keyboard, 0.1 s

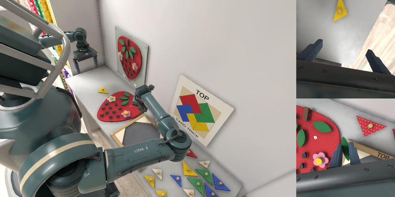R 38 674 593, 8 94 33, 96 1 -27, 17. L -333 570 822, 0 100 1, -69 0 -72, 110. Base. Camera 742, 7 70 71, 100 -9 0

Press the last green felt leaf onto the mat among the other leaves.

R> a17 w15 q3 x8
